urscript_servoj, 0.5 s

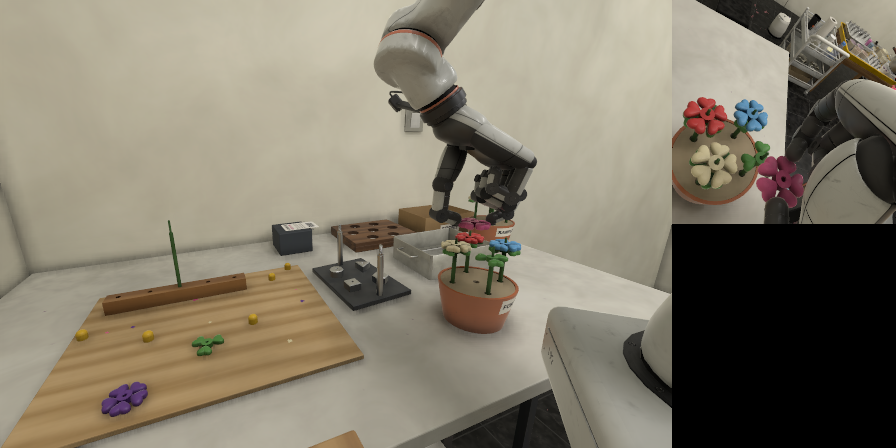R joints 29 -4 133 -57 89 112, 270 -251 216, 1 0 -100, -88 -47 -1, 27, tips 24 34 155, 24 99 157, 9 64 89, -14 60 80, -31 59 72. Torso joints 582. Base. Camera 290 298 365, 37 -89 -27, -92 -38 -1
servoj([0.4976, -0.0669, 2.3221, -0.9943, 1.5601, 1.9534])
rq_move(204)
set_thumb([0.024, 0.034, 0.155])
set_index([0.024, 0.099, 0.157])
set_middle([0.009, 0.064, 0.089])
set_ring([-0.014, 0.060, 0.080])
set_little([-0.031, 0.059, 0.072])
set_torso([0.582])
set_base([0.000, 0.000, 0.0000])

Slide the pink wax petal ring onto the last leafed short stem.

servoj([0.6299, -0.0716, 2.3326, -1.0002, 1.5954, 1.9759])
rq_move(233)
set_thumb([0.024, 0.041, 0.153])
set_index([0.025, 0.093, 0.155])
set_little([-0.031, 0.059, 0.073])
